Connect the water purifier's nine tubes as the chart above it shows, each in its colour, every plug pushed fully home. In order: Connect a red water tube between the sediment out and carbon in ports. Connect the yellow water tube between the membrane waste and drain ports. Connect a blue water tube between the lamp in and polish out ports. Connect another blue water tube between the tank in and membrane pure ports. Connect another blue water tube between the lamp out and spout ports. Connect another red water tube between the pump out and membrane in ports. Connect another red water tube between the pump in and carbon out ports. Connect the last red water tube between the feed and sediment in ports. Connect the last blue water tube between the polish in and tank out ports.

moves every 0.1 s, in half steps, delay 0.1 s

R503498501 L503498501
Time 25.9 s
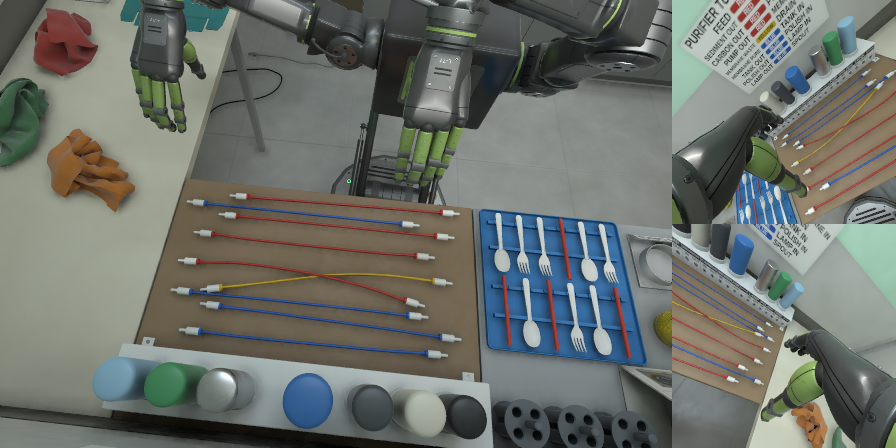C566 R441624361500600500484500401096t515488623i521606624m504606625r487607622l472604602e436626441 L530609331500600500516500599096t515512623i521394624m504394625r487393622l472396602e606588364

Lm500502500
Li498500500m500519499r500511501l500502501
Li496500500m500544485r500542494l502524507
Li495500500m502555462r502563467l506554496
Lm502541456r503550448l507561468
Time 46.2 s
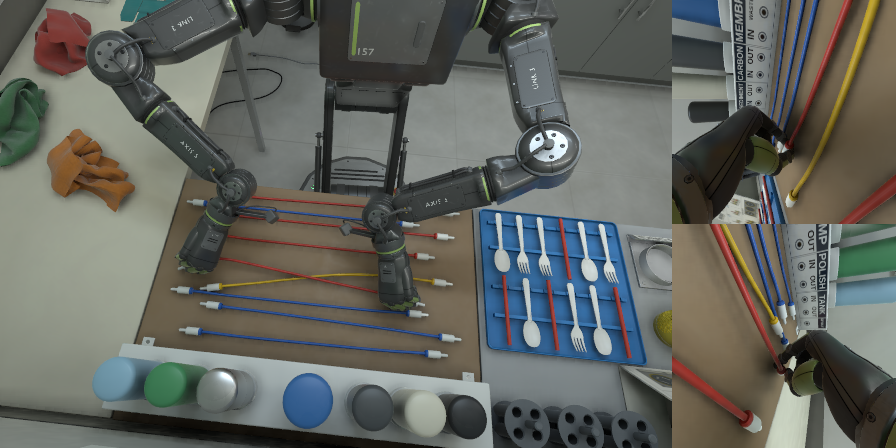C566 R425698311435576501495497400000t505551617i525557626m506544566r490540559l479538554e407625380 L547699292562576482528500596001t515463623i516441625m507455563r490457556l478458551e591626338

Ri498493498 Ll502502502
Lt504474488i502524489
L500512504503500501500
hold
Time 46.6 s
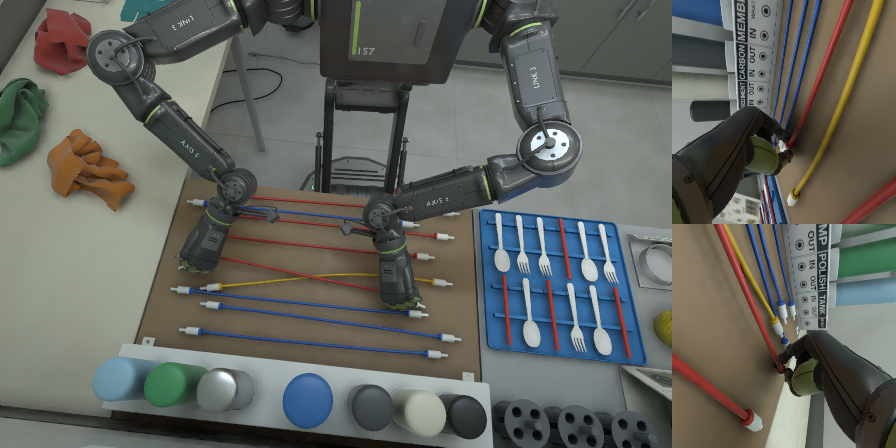C566 R425698312435576501495497400000t505552617i524558627m506544566r490540559l479538554e407626380 L547698292562576482528500596000t514462623i518439626m506455563r490457556l480462553e591625338

hold
Ri499495498
hold
hold
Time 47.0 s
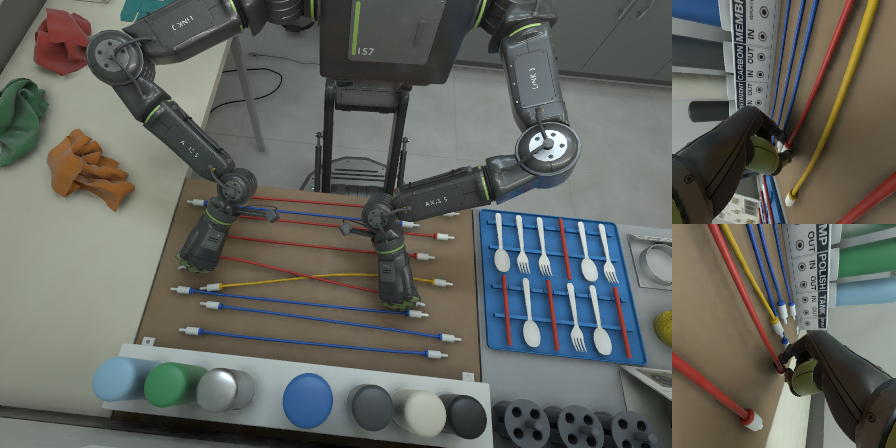C566 R425698312435576501495497400000t505552617i524558627m506544566r490540559l479538554e407626380 L547699292562576482527500596000t515462623i515439626m507455563r490457556l480462554e590626338

hold
hold
R503494505i500496499 L503482501
R507466506 L500456500
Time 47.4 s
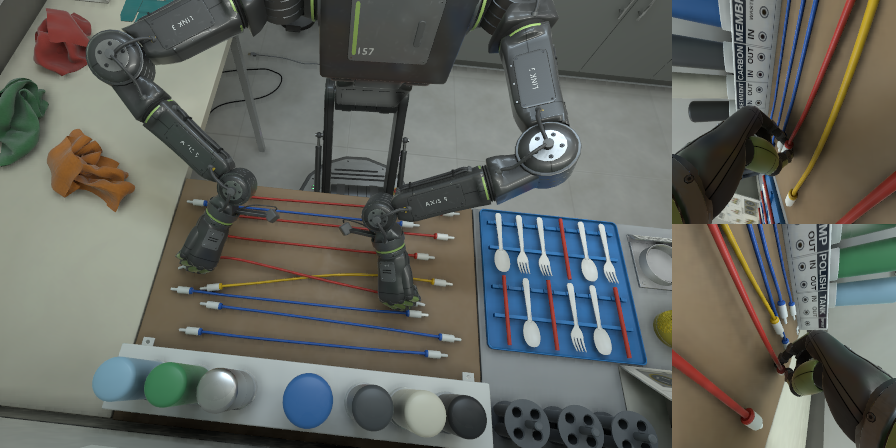C566 R425698312435576501495497400000t505552617i524559626m506545566r490540559l479538554e407625380 L547699292562576482527500596000t515462623i515439626m507455563r490457556l480462554e590626338

R514430498503494501500t512512494i498493498e494468505 L496424497501504502500
R522406496500486500500t508510495i496488497 L498406501500512500500
R531406494500472500500 L499406503500526500500
R538418491502458499500i497487497 L498420501501538502500e548438508
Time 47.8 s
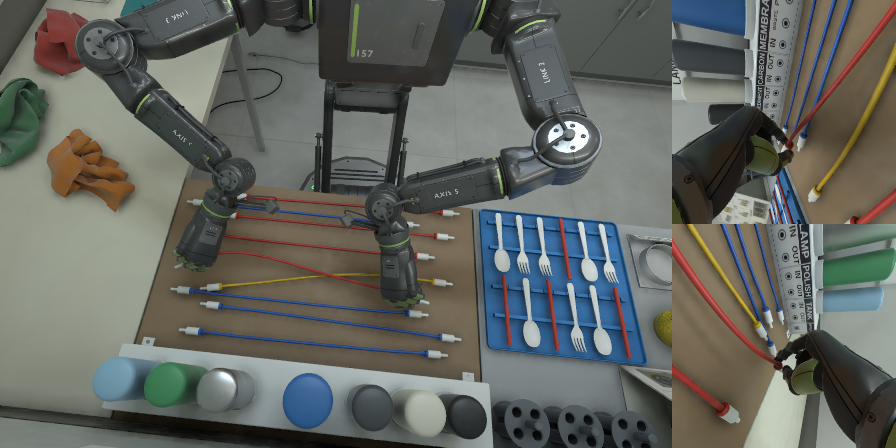C566 R428685311436576499500499400000t510554617i527565628m506545566r490540559l479538554e405620383 L546685291561577480532500595000t515462623i515439626m507455563r490457556l480462554e595617337

R544428486502450499500t507511494i498489497 L498430496501544502500
R549436482500448500500 L499436494501546502500
R560440478500450500500 L499442494501546502500
R573442477502450499500 L499444494501544502500
